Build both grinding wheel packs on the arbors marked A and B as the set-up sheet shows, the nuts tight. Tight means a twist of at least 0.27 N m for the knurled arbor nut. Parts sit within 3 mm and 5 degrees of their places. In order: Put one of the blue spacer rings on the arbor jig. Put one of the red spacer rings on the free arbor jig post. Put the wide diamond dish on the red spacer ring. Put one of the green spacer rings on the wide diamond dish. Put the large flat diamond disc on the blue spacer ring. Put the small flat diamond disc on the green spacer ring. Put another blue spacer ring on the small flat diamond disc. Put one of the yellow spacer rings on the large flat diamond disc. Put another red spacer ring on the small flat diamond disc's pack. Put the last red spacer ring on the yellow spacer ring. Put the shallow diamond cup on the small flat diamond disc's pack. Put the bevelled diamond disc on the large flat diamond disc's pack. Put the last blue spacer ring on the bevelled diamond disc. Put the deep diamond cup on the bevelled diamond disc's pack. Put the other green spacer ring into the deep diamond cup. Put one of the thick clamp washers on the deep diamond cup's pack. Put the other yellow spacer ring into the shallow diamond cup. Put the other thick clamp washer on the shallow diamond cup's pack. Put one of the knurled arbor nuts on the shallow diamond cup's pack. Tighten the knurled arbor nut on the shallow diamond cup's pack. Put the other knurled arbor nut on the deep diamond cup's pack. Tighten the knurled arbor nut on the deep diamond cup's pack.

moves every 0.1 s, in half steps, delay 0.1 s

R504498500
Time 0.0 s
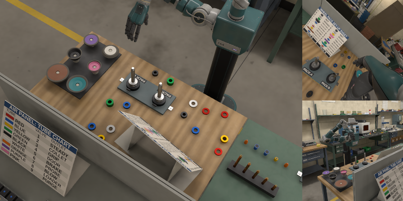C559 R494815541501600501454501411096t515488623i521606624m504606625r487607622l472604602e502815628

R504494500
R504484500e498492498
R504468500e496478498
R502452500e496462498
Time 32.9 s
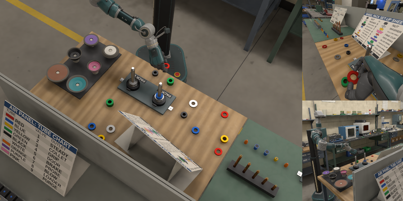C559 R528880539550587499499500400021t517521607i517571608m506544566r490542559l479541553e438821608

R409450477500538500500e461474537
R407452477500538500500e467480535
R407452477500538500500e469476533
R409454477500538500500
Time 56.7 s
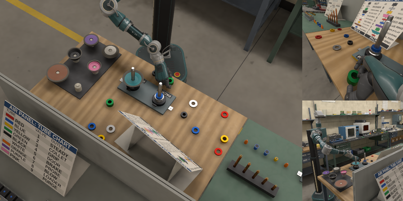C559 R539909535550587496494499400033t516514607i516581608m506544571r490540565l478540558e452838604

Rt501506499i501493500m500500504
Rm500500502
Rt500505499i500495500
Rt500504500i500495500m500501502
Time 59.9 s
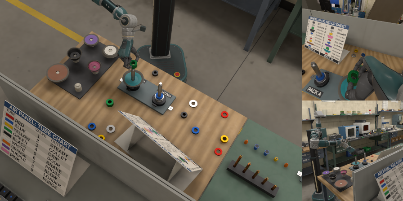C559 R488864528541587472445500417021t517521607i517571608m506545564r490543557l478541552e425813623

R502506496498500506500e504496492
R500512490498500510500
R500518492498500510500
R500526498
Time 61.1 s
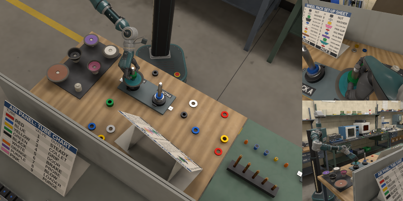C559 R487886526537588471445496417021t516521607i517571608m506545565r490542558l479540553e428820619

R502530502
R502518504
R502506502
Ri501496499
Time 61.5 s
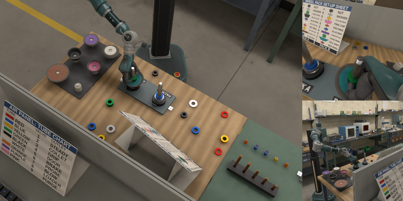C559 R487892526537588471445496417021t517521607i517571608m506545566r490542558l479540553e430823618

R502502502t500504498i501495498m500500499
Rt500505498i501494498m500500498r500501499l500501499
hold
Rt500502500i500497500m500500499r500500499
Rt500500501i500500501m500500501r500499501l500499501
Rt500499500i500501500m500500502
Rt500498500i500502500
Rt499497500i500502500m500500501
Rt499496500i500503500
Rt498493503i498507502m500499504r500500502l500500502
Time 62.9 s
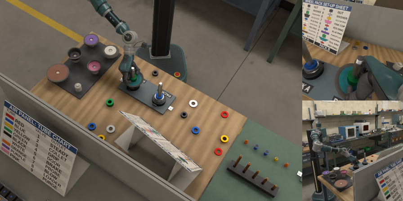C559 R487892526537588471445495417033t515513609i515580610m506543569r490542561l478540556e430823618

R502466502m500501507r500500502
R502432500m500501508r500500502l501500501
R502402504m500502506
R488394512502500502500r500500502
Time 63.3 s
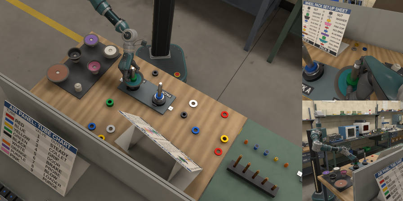C559 R487886526537588471445496417034t515513609i515580610m506544576r490541563l478540558e429821619

R463404525504502506500m500501503l500499501e469448531
R433438536508504510500m500499497
R413476545510506512500m500499495r500499501
R402508549512508512500
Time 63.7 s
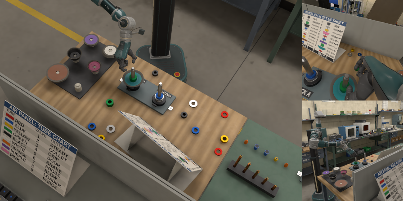C559 R480868530533590472444495417034t515513609i515580610m506545580r490541565l478539559e423812625

R400520549512508512500m500499497r500499501
R399524545512506512500
R399524539512506512500
R395524531512506512500
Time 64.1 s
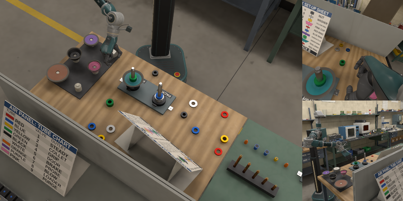C559 R459871539524595478440497420033t515513609i515580610m506543574r490540566l478539559e417808637

R393522521512506512500
R392522513512506512500
R392520507510506512500
R390518499510506510500
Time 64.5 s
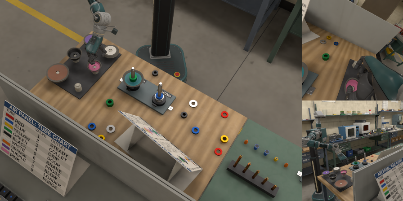C559 R437876544516598485437498422033t515513609i515580610m506543574r490540566l478539559e414807645

R390516493510506510500
R392516487510506510500
R392518485510504510500
R392518485508504510500e509504468
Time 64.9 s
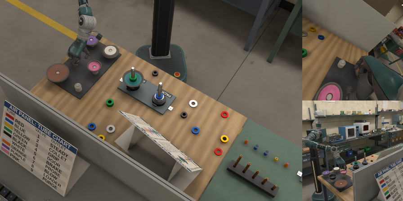C559 R415880542508599492435499424033t515513609i515580610m506543574r490540566l478539559e415807644

R392516485508504510500
R398520485508506508500
R410534489508506508500
R438542494506504506500
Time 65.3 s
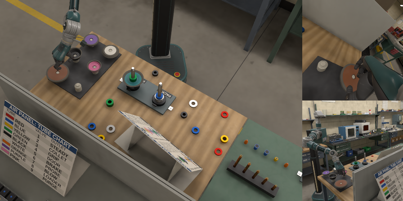C559 R393885539503600498433500426033t515513609i515580610m506543574r490540566l478539559e417809637

R470544499
R494532502
hold
hold
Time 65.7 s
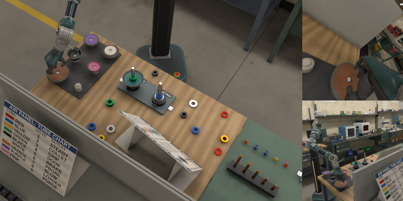C559 R384893538500600500431500427033t515513609i515580610m506543574r490540566l478539559e420813631

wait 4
R504498504
hold
R504498504
hold
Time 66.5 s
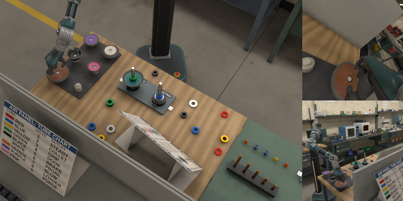C559 R384893538500600500431500427033t515513609i515580610m506543574r490540566l478539559e420813631

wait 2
Rt500499501i500503501m500501501
Rt501489509i500514504m499506515r499500503l501500502
Rt501474510i502534503m498531536r498510530l501499516
Rt500461502i504542496m498559537r495548549l497523542
Rt498462490i506531494m499572520r496583535l492566537
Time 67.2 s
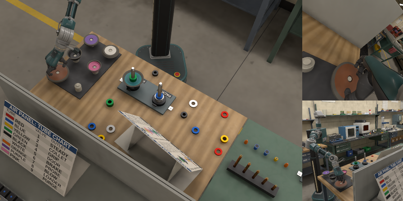C559 R384893538500600500431500427056t516502617i515596614m505550592r490540574l479538564e420813631

Rt499476488i504517494m500559498r499574510l489584506
Rl491562483
Rr502516492l499523485
Rt500499498i500499501m500501500r501507497l502505495
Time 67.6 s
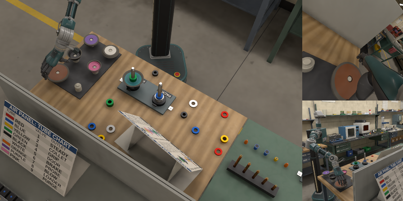C559 R384893538500600500431500427096t515466609i521629608m504627610r487622609l468618591e420813631

R504508504t500502501i500498502m500498502
R504526506m500498502
R504534506l500501499
R504528502
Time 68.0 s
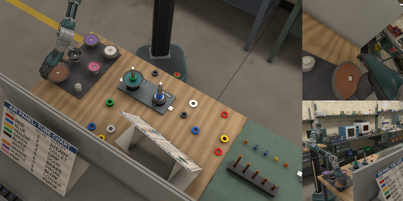C559 R384896538500600500431500427096t515466608i521628609m504628610r488629606l470623587e420814631

R502516502
hold
hold
R504498504
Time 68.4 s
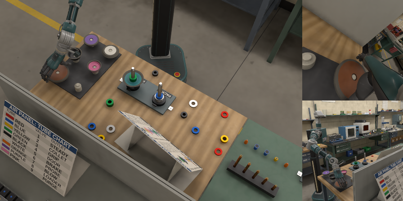C559 R384900538500600500431500427096t515466608i521627609m504628610r488629606l470623586e421816629

hold
Rt500502503i500496503m500497503r500497503l501497504
Rt500504504i500494505m500495504r500495504l501495505
Rt500504504m500495504r500495504
Rt500504502i500495504m500495504r500495504l501497503
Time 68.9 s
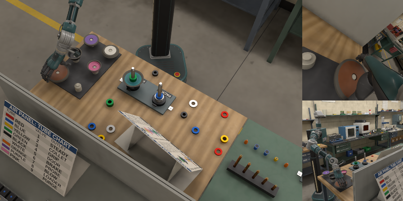C559 R384900538500600500431500427096t515469612i521623613m504624614r488625609l471619590e421816629

Rt500503502i500494504m500495504r500495504l501498503
Ri500494504m500495504r500495504
Rt500501501i500494504m500495504r500495504l500496504
Rt500502501i501500500m500495503r500495504l500495504
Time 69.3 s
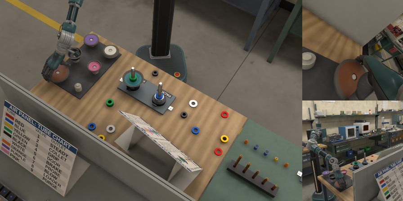C559 R384900538500600500431500427096t515473614i521618617m504618618r488619614l472615594e421816629

Rt500503502i500500499m500494503r500494504l500495504
Rt500505503i500501499m500494503r500493504l500495504
Rt500505503m500499500r500493503l500495503
Rt500505503r500494503l500496503
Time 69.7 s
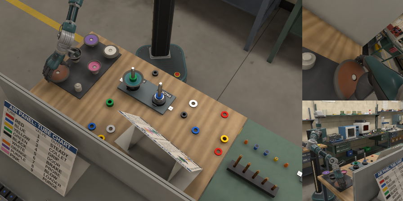C559 R384900538500600500431500427096t515477617i521618617m504615621r488612619l472609599e421816629

Rt500504502m500500499r500499500l500494504
Rt500502500i500498501m500496501r500499500l500501500
Rt500505502i500496502m500494502r500498500
Rt500506502i500495502
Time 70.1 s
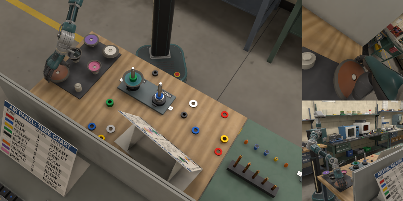C559 R384900538500600500431500427096t515480618i521617617m504615621r488611619l472606601e421816629

hold
Rt500507502i500495502m500493502l499500500
hold
Rt499506502
Rr501497501l500501499
hold
Rt498511503i500493503m500491503r501496501
Rt498515504i500491504m500489503
Rt498515504
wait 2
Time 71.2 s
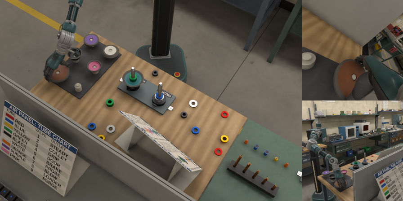C559 R384900538500600500431500427096t515482619i521616618m504615622r487611619l472603603e421816629

R504494502
R504490502
R504484502
R504466504
R508444504
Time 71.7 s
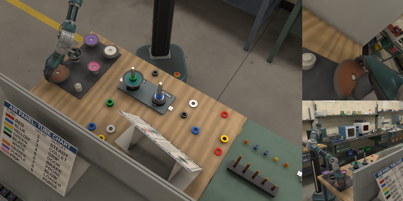C559 R384899538500600500431500427096t515482620i521616618m504615622r487611619l472603603e421815630

R532432497
R566430488500498500500t497514503i499491503m501489502r501495502
R597440479500496500500
R611452475500496500500
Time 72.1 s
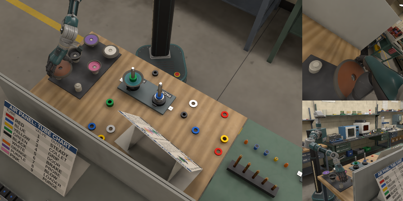C559 R392887536500600500432500427096t515482620i521616618m504615622r487611619l472603603e419811633

R617462474500496500500t497513503m501488503r501494502e509492480
R617464474500494500500e513494470
R617462476e515496468
R617464476500496500500e519502463
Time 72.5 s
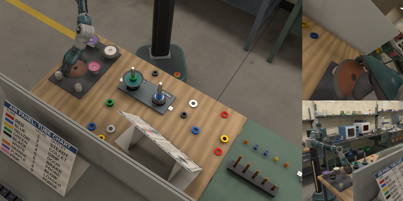C559 R415879531500600500434500425096t515482620i521616618m504614622r488611620l472603603e420809631

R617464476500496500500e521500461
R617464476500494500500r502493502e528500451
R617462476e532498449
R617462476500496500500e536500447
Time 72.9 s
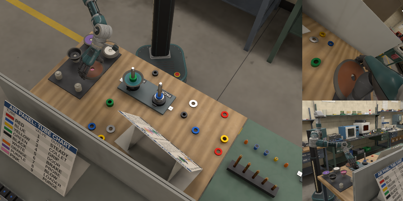C559 R437873525499600500436500423096t515482620i521616618m504614622r488611620l472603603e424809623

R619464476500496500500e540498445
R619466476500496500500e546496441
R617462474500496500500
R617462476500496500500
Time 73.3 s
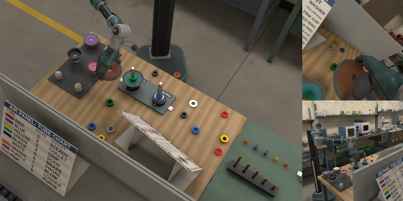C559 R461867520499600500438499421096t515482620i521616618m505614622r488611620l472603603e431808612

R617464476500496500500t496512502i498491503r501493502
R617464478500494500500
R615462476e570488446
R617462476500496500500e578484446
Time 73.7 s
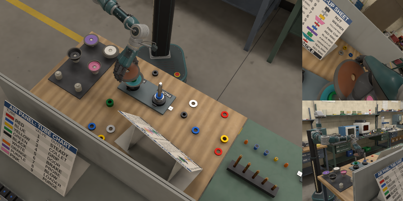C559 R483860514499600500441500419096t515482620i521616618m505614622r488611620l472604603e443808601

R617464476500496500500e584484449
R617464476500496500500e592488451
R615468476500496500500e591488459
R617472478498496500500e599490461
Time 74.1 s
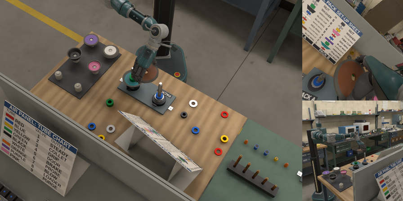C559 R506853508500600500443500418096t515482619i521616618m504614622r488611620l472604603e460805590

R603502481498496500500e589502471
R581538484498496500500
R546566491
R520560497
